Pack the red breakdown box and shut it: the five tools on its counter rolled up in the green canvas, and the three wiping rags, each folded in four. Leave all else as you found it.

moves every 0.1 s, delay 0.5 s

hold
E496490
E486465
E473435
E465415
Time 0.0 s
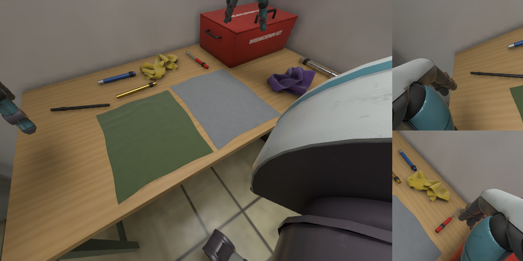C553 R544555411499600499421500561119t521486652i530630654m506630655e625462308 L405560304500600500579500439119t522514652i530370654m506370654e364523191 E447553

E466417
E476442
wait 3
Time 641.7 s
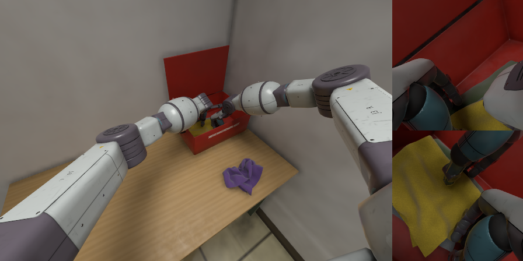C546 R538684426520597483441525576016t522540653i530576655m506576655e601561341 L509672438505600500526498403044t521474653i530410654m506408656e444594322 E488545

L501502500
Ri500504501
hold
hold
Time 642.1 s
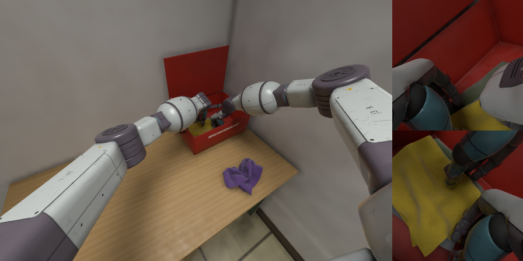C546 R538684427520597483441525576016t522540653i530576655m506576655e600561341 L511672438507600498518497402044t521474653i530410654m506409655e444594322 E488545

Lt500499500
L500502499501500500500t501494499i500503499m500502499
L500502498t500499500i500501500m500502500
L500502498502500501500t500497500i500503500m500505500
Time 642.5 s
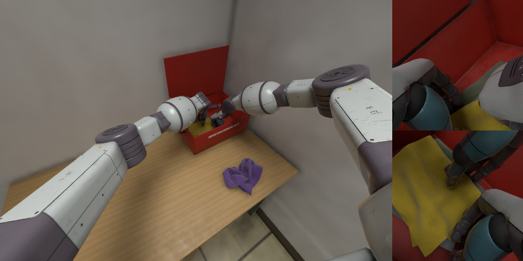C546 R538684427520597483441525576016t522540653i530576655m506576655e601561341 L511672438507600498516496401044t521474653i530410654m506410655e444594322 E488545

L500501499t500497501i500503501
L501502498502500500500t500496500m500505500
Lt500496500i500504500m500504500
L501502498502500500500t500494498i500504499
Lt501485496i499510497m500504498
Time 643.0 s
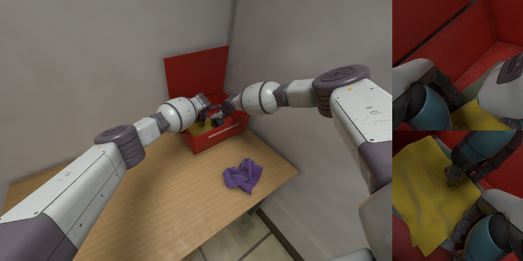C546 R538684427520597483441525576016t522540653i530576655m506576655e600561342 L511673438507600499516498401039t521471653i530412654m506411654e443595321 E488545

L501501498501500500500t500499500i500502500m500502500
Ri500505501 L500501499501500501500t499502501i500501501m500503500
L500502498502500501500t499504502i500500502m500502501
Lt500496500i500502500m500501500
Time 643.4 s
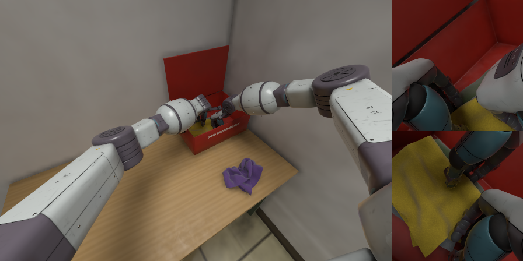C546 R538684427520597483441525576016t522540653i530576655m506576655e601561342 L511673437507600501516500401030t522467653i530416655m506417654e441596321 E488545

Lt500501500i500501500
Lt500499500i500503499m500501500
Lt500501500i500499500
Li500499500
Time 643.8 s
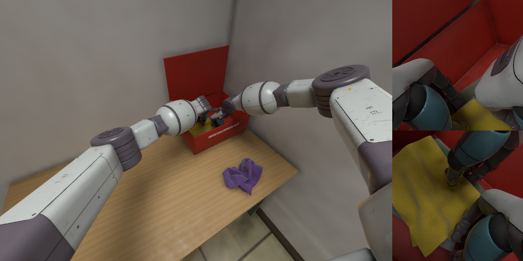C546 R538684427520597483441525576016t522540653i530576654m506576655e601561341 L511673437506600504516503401022t521463652i530420654m506421654e440596321 E488545

hold
Ri501504502
hold
hold
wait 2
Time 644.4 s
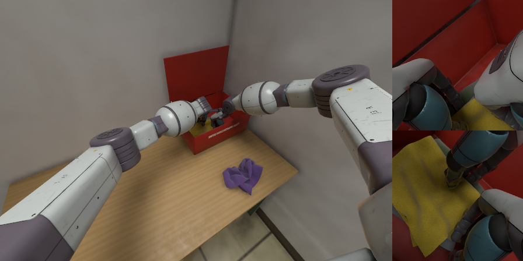C546 R538684427520597483441525576016t522540653i530576655m506576655e601561342 L511673436506600505516504401019t521462653i530422654m506422654e439597320 E488545

Ri500505501
hold
Li500501500m500502500
Ri500506501 Lt500498500m500501500
Lt500502500i500499500m500500501
L500501501t500499500i500502500m500501500
Ri501505501 Lt501493499i500505499m500503499
L500501501t502483495i500511496m500506497
Lt500502501i500500501m500499500
Ri500505501 Lt499505502i500497502m500498501
Lt499504501i500498501m500499501
Lt500503501i500498500m500499501
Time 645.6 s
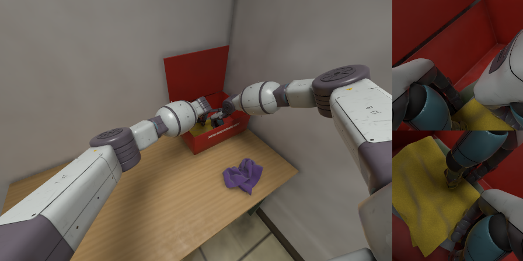C546 R538684427520597483441525576016t522540653i530576655m506576655e601561342 L511673436506600505516504401019t521462653i530422654m506423655e440597320 E488545

Lt500500501i500501500m500501500
Lt500499500i500501500
L500501501t500500501i500499500m500501500
Lt500498500i500502500m500503500
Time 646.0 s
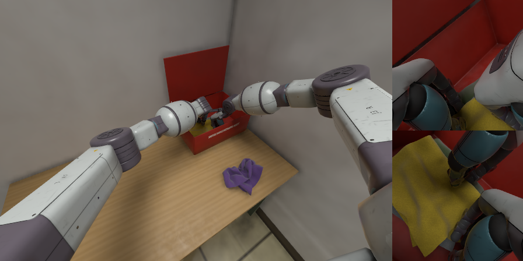C546 R538684427520597483441525576016t522540653i530576654m506576655e601561341 L511673436506600505516504401012t522457652i530425654m506425654e440597320 E488545

L500501501t500493498i500504499m500502499
Lt500499500i500499500m500500501
Lt500499500i500501500m500502500
Lt500499500m500501500
L500501501t501487496i500509498m500504498
Lt500501500i500499500m500500501
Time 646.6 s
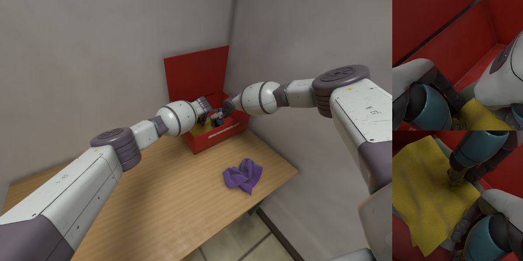C546 R538684427520597483441525576016t522540653i530576654m506576655e601561342 L511673437506600505516504401010t522457653i530426654m506427654e440597320 E488545

Lt499503502i500500501m500501501
Lt500496499i500503499m500502499
Lt502484494i500511496m500506497
Lt502483494i499511496m500506498
Lt502483493i499512496m500505498
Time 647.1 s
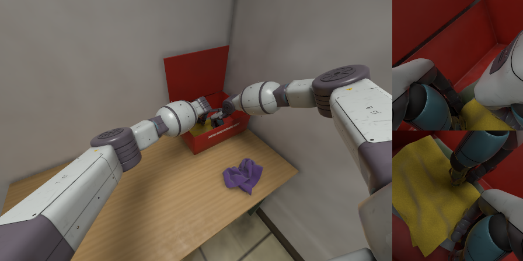C546 R538684427520597483441525576016t522540653i530576654m506576655e601561342 L511673437506600505516504401001t522451652i530430654m506429654e440597320 E488545

Ri500505502 Lt503477490i499516494m501506497
Lt503476490
L500501501
Li500516493m500505498
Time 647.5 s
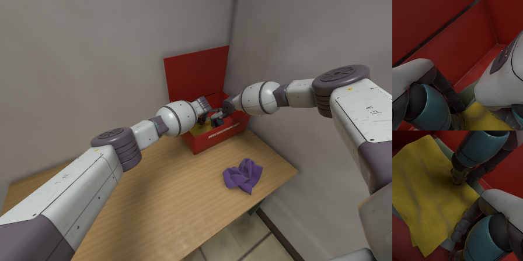C546 R538684427520597483441525576016t522540653i530576654m506576655e601561342 L511673437506600505516504401000t522449652i530431653m506431653e440597320 E488545

Li500517493
Lt503476490i499517493
Ri501505501
Lm500505498
Li499518493
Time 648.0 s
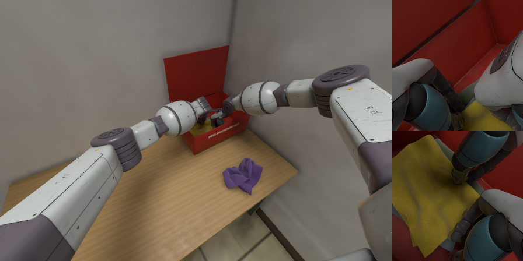C546 R538684427520597483441525576016t522540653i530576655m506576655e601561342 L511673437506600505516504401000t522448652i530432654m506434652e440597320 E488545

hold
Lm501505498
Lt503475489
Ri500505501 Li500518492
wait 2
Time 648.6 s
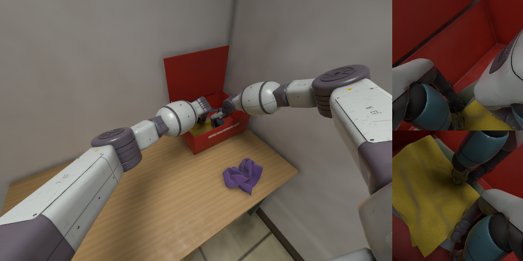C546 R538684427520597483441525576016t522540653i530576655m506576655e601561341 L511674437506600505516504401000t521448652i529432654m505436652e440597320 E488545

hold
hold
hold
hold
Ri500505501
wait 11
L500499501
Ri501505502 L500497501e499495502
L500495502500499500500
L499494502
L499495503499499500500
Ri500505501 L499495504499498500500
L499495506
L499496506500497500500
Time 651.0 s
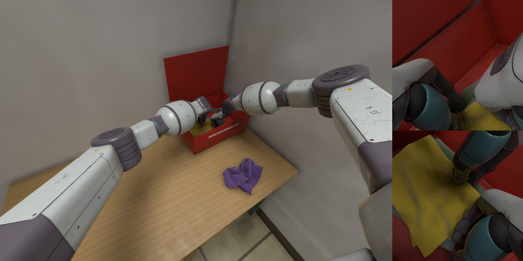C546 R538684427520597483441525576016t522540653i530576654m506576655e601561342 L511673437506600505516504401000t522449652i531432654m506436653e440596321 E488545

L498496507500497500500
L499496507499497500500
L497497508498497500500
L497498508498496500500
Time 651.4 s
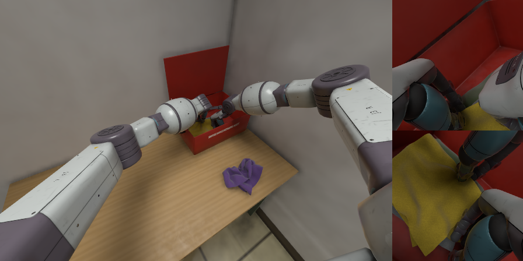C546 R538684427520597483441525576016t522540653i530576655m506576655e601561342 L511670438506600504518503402000t522449652i531432654m506436653e441594322 E488545

L497499507499496500500
L499499506
L498500504500499500500
hold
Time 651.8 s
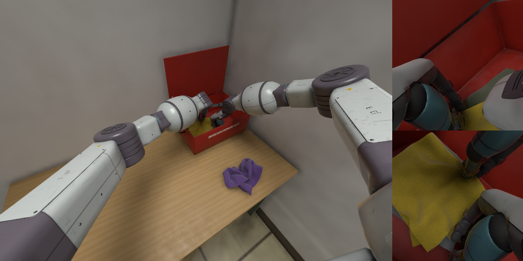C546 R538684427520597483441525576016t522540653i530576655m506576655e600561342 L511669440506600503522502402000t522449652i531432654m506436653e444593322 E488545

Ri500502501
Ri500502500
hold
Ri500502500
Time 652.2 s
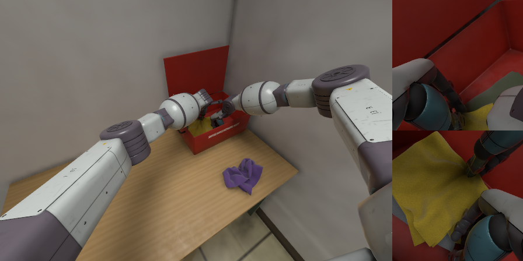C546 R537684427519597483441525576017t522540653i530578655m506576655e600561342 L510668443506600502526500403000t522449652i531432654m506436653e448592323 E488545

Ri500501501
hold
L499500501500499500500
Ri500501500 L499500502
Ri500500499 L499500504499498500500
L499501506499498500500
L499501507499497499500
L498501507499497499500
